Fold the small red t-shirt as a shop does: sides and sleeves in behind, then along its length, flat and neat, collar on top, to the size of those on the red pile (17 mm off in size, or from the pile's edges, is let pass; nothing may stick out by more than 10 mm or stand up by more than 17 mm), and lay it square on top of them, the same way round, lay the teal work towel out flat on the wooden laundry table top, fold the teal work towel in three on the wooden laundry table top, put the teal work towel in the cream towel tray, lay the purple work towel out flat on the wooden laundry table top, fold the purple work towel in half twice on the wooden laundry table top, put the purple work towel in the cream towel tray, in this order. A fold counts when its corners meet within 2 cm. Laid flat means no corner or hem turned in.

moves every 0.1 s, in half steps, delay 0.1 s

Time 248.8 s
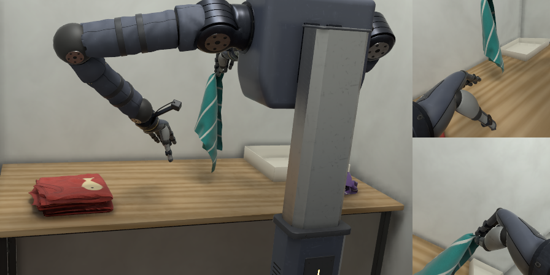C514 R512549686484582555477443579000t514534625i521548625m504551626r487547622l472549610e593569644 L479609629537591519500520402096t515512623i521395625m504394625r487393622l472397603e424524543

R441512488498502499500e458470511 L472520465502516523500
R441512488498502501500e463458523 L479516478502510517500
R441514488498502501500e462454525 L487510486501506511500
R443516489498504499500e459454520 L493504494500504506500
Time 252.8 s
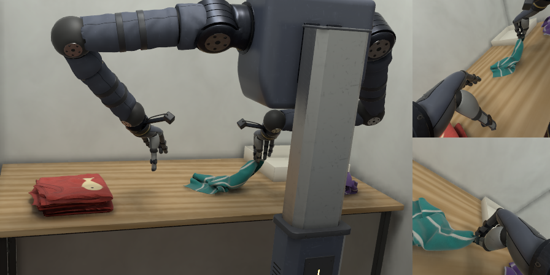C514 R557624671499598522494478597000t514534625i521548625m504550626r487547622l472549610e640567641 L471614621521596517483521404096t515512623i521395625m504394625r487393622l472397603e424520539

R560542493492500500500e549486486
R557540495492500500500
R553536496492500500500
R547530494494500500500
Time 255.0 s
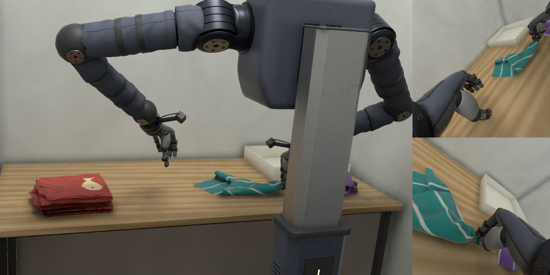C514 R580640668500599511494489599000t514534625i521548625m504550625r487547622l472549610e656562635 L480615631519597514478518404052t515487625i521420625m504420625r487420622l472420609e423525550

L558508555498508506500t500498500i500504500m500503500r500504500e511520590
L558510553496508505500t500501500i500501500r500502500e515516591
L556512554496508505500t500496499i500504499m500503499e522518589
L558512553499508504500t500498500i500501500m500501500e526516586
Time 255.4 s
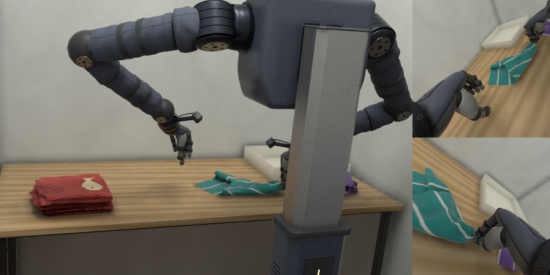C514 R580640668500599511494489599000t514534625i521548625m504550625r487547622l472549610e656562635 L492618642515598511472515405043t515483625i521425625m504425625r487425622l472423609e425529569

L559512551499506504500t500495500i500502500m500501500
L557514549496506505500t500501500i500499500m500499500
L558514547496508505500t500501500i500499500
L559514549498508506500
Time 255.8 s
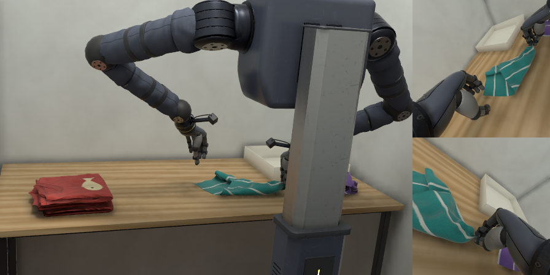C514 R580640668500599511494489599000t514534625i521548625m504550625r487547622l472549610e656562635 L505621653513599508467512407038t515480624i521427625m504426625r487425622l472423609e432533587

L560516547498506506500
L560516545496506505500e554504575
L560518545496504505500e562500577
L560518545496504507500e564502569
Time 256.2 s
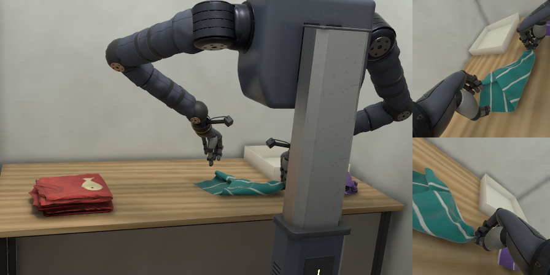C514 R580640668500599511494489599000t514534625i521548625m504550625r487547622l472549610e656562635 L519625665508600505461508408040t515481624i521426625m504425625r487425622l472423609e446534608

L561522543494504507500e568506562
L561522543496504507500e573504559
L561524541496504507500
L561524541496504505500e574514541
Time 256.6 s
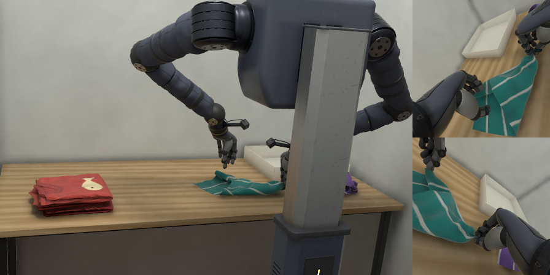C514 R580640668500599511494489599000t514534625i521548625m504550625r487547622l472549610e656562635 L532630674503600501458502409040t515481624i521426625m504425625r487425622l472423609e462535621

L558522539496504505500e567528527
L553522533496504505500e558534514
L543520526497504503500e553526512
L534516520497502503500e544520508
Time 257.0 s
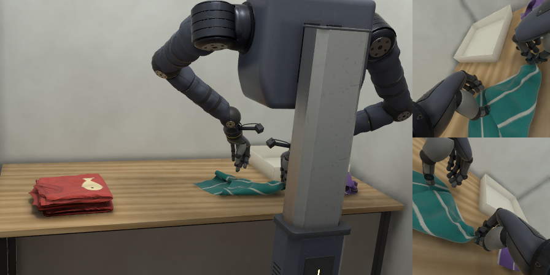C514 R580640668500599511494489599000t514534625i521548625m504550625r487547622l472549610e656562635 L542635681500600498456498410040t515481624i521426625m504425625r487425622l472423609e473540625

L524510513e527518501
L514506508e515516498
Le505508497
hold
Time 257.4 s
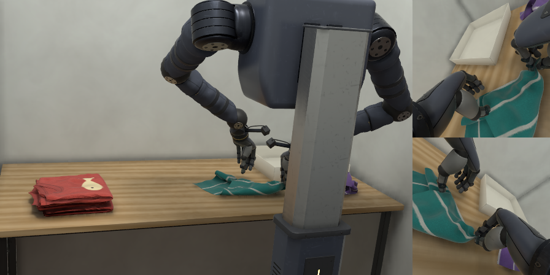C514 R580640668500599511494489599000t514534625i521548625m504550625r487547622l472549610e656562635 L547637683499600496455496411040t515481624i521426625m504425625r487425622l472423609e480544626

hold
hold
L503516503
L507530506
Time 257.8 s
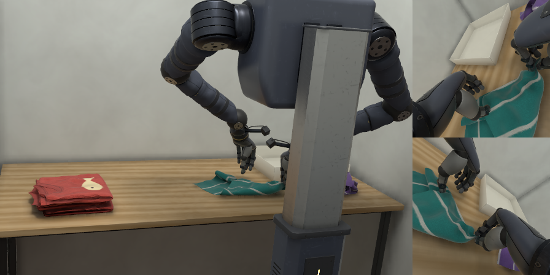C514 R580640668500599511494489599000t514534625i521548625m504550625r487547622l472549610e656562635 L547637683499600497455497411040t515481624i521426625m504425625r487425622l472423609e480544626

L505534504
L502532501
L500526500
L498520499
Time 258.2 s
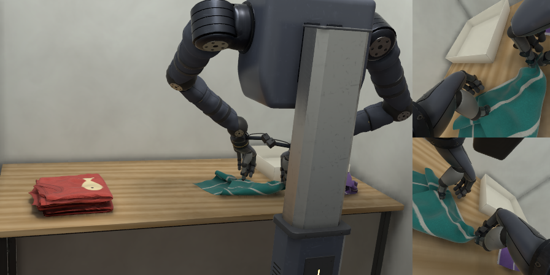C514 R580640668500599511494489599000t514534625i521548625m504550625r487547622l472549610e656562635 L548644684499600497455496411040t515481624i521426625m504425625r487425622l472423609e484548625

L498514499
L501512498
hold
hold
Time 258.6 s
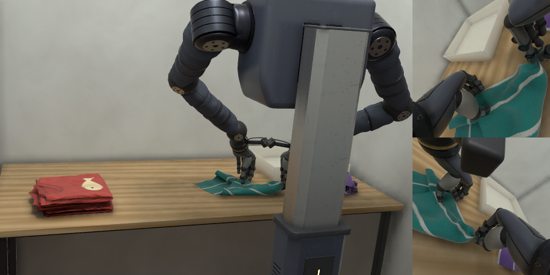C514 R580640668500599511494489599000t514534625i521548625m504550625r487547622l472549610e656562635 L547647684499600497455497411040t515481624i521426625m504425625r487425622l472423609e486551624

hold
L498500499t500495500i500505500m500504500r500505500l500504500
L497500497
L498500493t500495500m500504500r500505500l500504500
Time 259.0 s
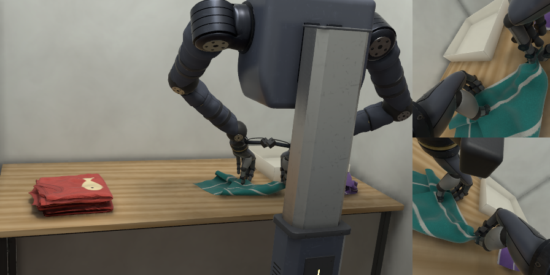C514 R580640668500599511494489599000t514534625i521548625m504550625r487547622l472549610e656562635 L547647684499600497455497411033t515477624i521430625m504428625r487429622l472426609e486551623

L498500493t500496500i500505500m500504500r500505500l500505500
L497500495t500496500m500504500r500505500
L497500495t500496500i500505500m500504500r500505500l500505500
L497500495t500496500i500505500m500504500r500505500l500505500
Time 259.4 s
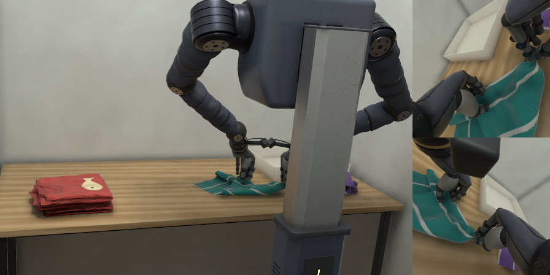C514 R580640668500599511494489599000t514534625i521548625m504550625r487547622l472549610e656562635 L547647683499600497455497411024t515473624i521435625m504433625r487435622l472431610e485551623

L497500495t500496500i500505500m500504500r500505500l500506500
L497498495t500496500i500505500m500504500r500505500l500506500
L498498493t500495500i500505500m500504500r500505500l501506500
L497498495t500495500i500505500m500504500r500506500l501506500
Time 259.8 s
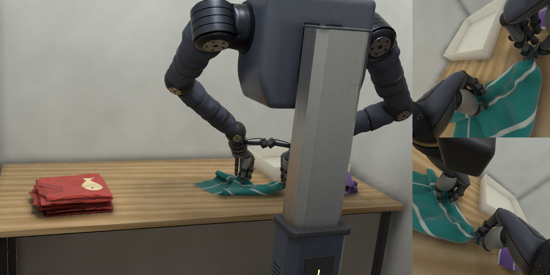C514 R580640668500599511494489599000t514534625i521548625m504550625r487547622l472549610e656562635 L546647681499600497455497411013t515468624i521441625m504438625r487441622l472439610e483551622

L497498495t500495500i500505500m500505500r500506500l500506500
L497498495t500495500i500505500m500505500r500506500l500506500
L497496495t500495500i500506500m500505500r500506500l500506500
L497496495t500495500i500506500m500505500r500506500l500506500
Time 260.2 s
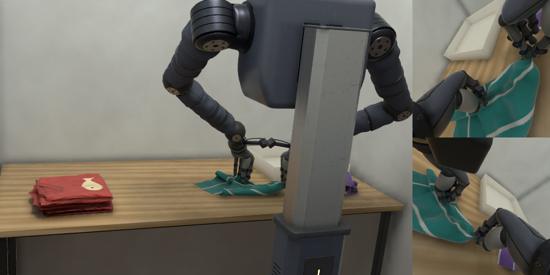C514 R580640668500599511494489599000t514534625i521548625m504550625r487547622l472549610e656562635 L546647681499600497455497411003t515462625i521446626m504443625r487448622l472445610e482551622

Lt499494500i500507498m500505500
L499498498t500492499m500505500
Lt500496499i500503499m500505500
Lm500505500
